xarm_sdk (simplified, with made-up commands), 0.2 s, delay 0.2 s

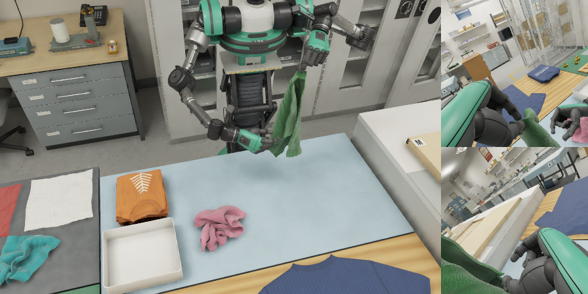R 576 -56 1138, -32 91 -26, 94 33 1, 13, tips 15 27 124, 15 67 125, 6 43 74, -10 40 66, -21 39 59. L 504 47 1372, 24 -36 -90, -92 22 -34, 0, tips 17 -39 123, 18 -54 124, 6 -45 63, -10 -42 56, -22 -41 51. Base. Camera 1510 -416 2077, -69 12 -71, 17 98 -1
right.set_servo_cartesian([576.0, -56.0, 1138.3, 178.9, -74.8, 110.5])
right.set_gripper_position(116)
right.move_thumb(15.3, 26.8, 123.9)
right.move_index(15.4, 66.6, 125.4)
right.move_middle(6.4, 43.3, 73.7)
right.move_ring(-10.0, 40.1, 65.8)
right.move_little(-21.2, 39.3, 59.1)
left.set_servo_cartesian([503.6, 47.3, 1372.0, -159.6, -16.1, -109.4])
left.set_gripper_position(0)
left.move_thumb(17.1, -38.7, 123.4)
left.move_index(17.6, -54.2, 124.3)
left.move_middle(6.3, -45.1, 62.8)
left.move_ring(-10.4, -42.4, 56.2)
left.move_little(-21.8, -41.4, 51.3)
base.move(0.0, 0.0, 0.0)

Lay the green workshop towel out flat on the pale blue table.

right.set_servo_cartesian([572.6, -32.7, 1132.3, 179.1, -74.8, 111.6])
right.set_gripper_position(120)
right.move_thumb(15.3, 26.4, 124.1)
right.move_index(15.0, 66.9, 125.2)
right.move_middle(6.5, 43.4, 74.4)
right.move_ring(-10.1, 40.6, 65.9)
right.move_little(-20.6, 39.2, 59.3)
left.set_servo_cartesian([503.3, 47.2, 1372.2, -159.6, -16.1, -109.4])
left.move_thumb(17.1, -57.1, 115.7)
left.move_index(19.8, -37.5, 116.8)
left.move_middle(6.3, -44.6, 63.2)
left.move_ring(-10.6, -42.7, 56.1)
left.move_little(-21.3, -41.2, 51.5)
base.move(0.1, 0.1, 0.0)
